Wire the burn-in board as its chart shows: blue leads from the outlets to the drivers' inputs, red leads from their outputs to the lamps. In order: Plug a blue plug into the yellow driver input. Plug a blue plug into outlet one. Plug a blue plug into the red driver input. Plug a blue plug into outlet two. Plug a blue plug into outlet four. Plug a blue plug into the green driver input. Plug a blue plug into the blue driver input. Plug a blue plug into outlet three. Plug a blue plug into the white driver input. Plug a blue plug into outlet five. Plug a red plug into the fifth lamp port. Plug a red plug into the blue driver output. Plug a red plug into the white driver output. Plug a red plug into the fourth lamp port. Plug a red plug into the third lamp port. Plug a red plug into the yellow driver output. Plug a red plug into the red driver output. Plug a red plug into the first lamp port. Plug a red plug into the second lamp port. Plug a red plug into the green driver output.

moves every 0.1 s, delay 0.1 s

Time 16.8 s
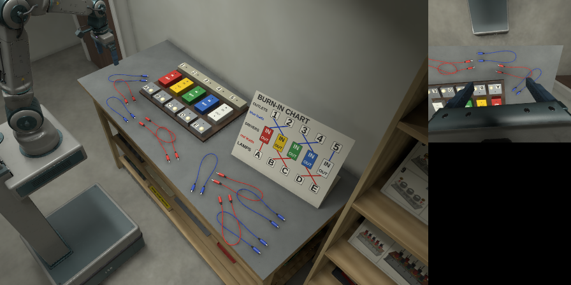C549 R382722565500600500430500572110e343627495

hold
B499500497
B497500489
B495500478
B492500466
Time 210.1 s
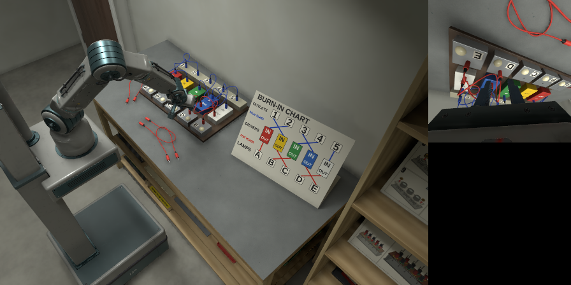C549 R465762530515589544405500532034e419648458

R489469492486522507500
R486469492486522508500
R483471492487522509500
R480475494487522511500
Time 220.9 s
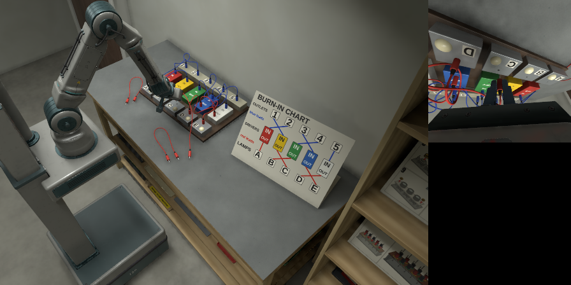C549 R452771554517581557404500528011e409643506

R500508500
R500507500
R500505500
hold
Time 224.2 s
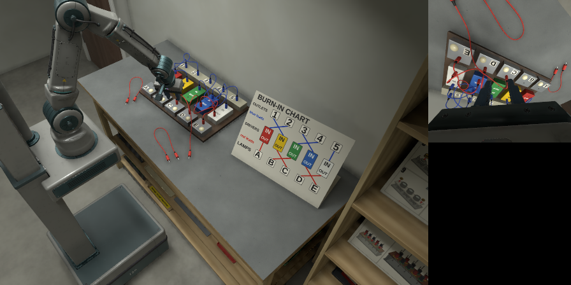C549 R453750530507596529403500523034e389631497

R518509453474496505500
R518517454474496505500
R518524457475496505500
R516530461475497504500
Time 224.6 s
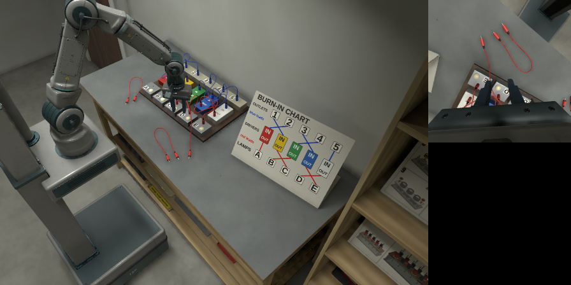C549 R460753510499600493402500518034e395636507

R515535464474497504500
R514539470474496503500e527549551
R511543476475496503500e524557553
R508540483478496502500e518556547
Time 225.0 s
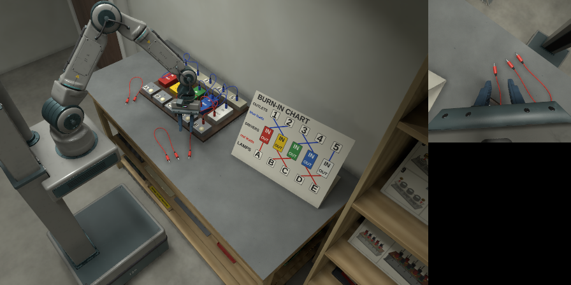C549 R467766495494591458401500513034e407652525

R505533489483497501500e511548536
R502521495489498501500
R500510498
hold
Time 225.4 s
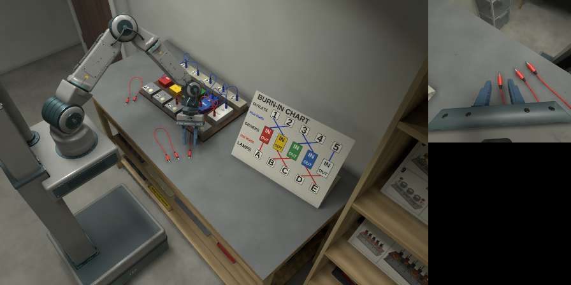C549 R469780490494577437400500509034e412671540

hold
hold
R499507495498500500490
R499514489496499500500
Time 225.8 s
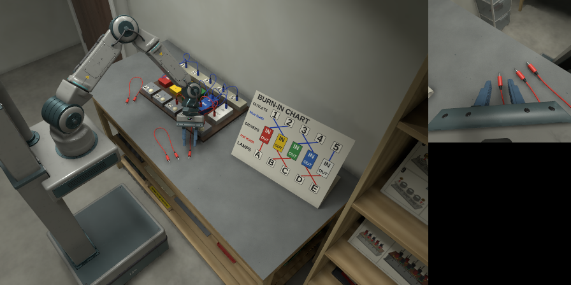C549 R469781489494577436400500509034e412672541

R499519489496499500500
R499519493
R499515497499500500500
R500510499
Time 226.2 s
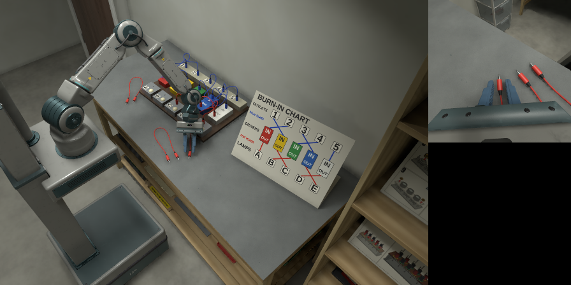C549 R469788486495574432400500508024e415679543

R500505500
hold
hold
R500501500
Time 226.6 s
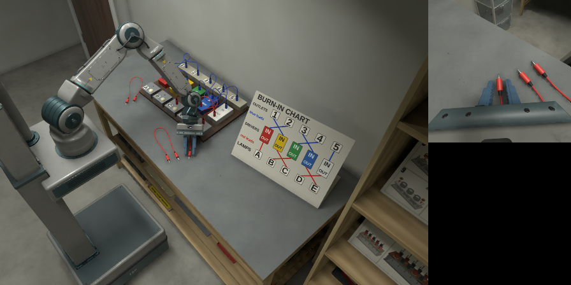C549 R469789485495573432400500508024e416681543

R500499500
hold
R500499500
R500499500500500500476
hold
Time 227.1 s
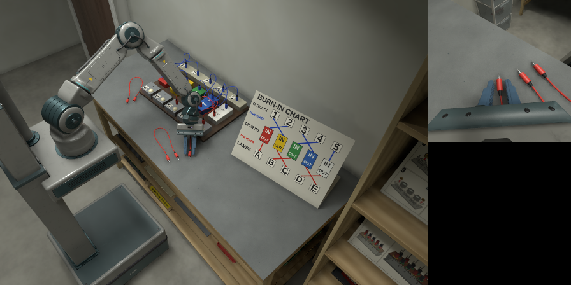C549 R469789485495573432400500508024e416681543

hold
hold
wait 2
R500490501502502500500
R500478504505504500500
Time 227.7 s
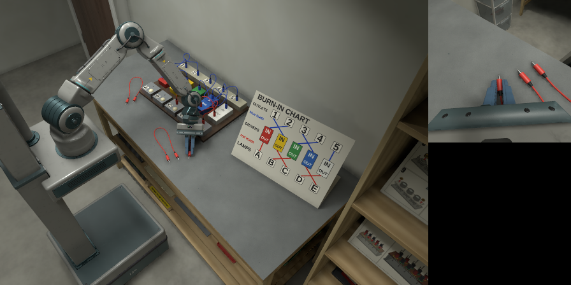C549 R469789485495573432400500508011e416680543

R498464508510509498500
R497455514515514497500
R495453522517516496500e485451468
R494456529518517496500e481458472
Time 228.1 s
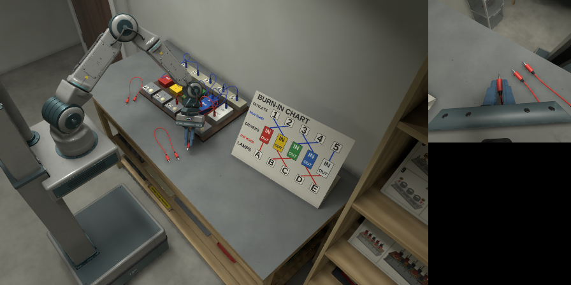C549 R468775489489582444402501520011e413665534

R492460536518517495500
R492464540518517493500
R490469544517517492500
R490473547516517491500
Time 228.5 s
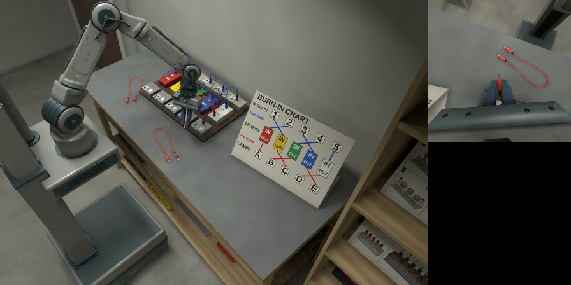C549 R465758503486595471410501544011e404648523

R490477549515517490500
R490481550515517489500
R489484551515517488500
R489487552514517487500
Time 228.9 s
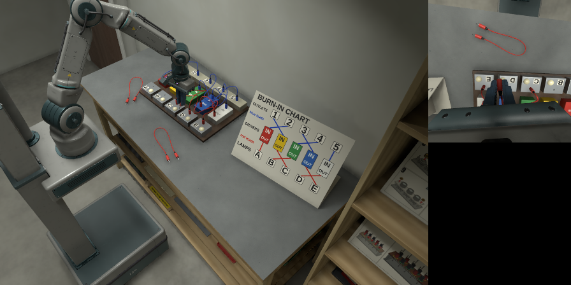C549 R461748524497600495424501565011e391638516

R489490553513517486500e469490499
R489494553512517485500
R488498554511516484500
R489503553509516484500
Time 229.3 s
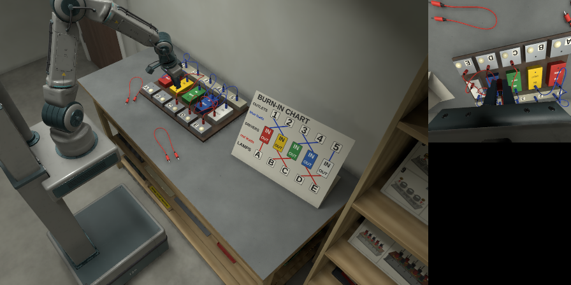C549 R456744547518598513443500582011e379634515

R489509551508517483500
R489515550507517483500
R490522546506516483500
R492529540505516483500
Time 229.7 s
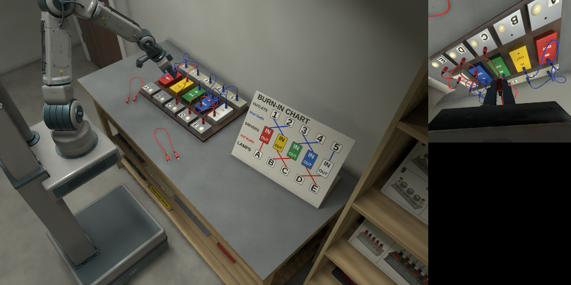C549 R451747568545588516466501594011e364639529

R494537530504515483500
R495541521503514483500
R498537511502511487500
R499529505501507492500
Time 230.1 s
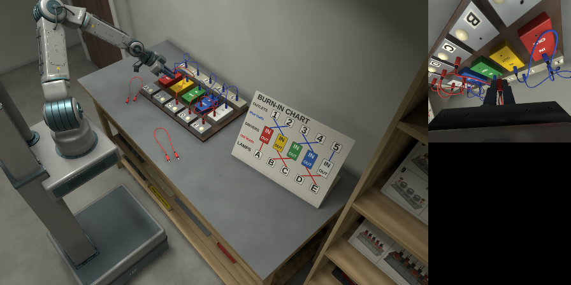C549 R448761582568573508487500599011e342665554

R500516501
R500506499
R500501499500500500500
hold
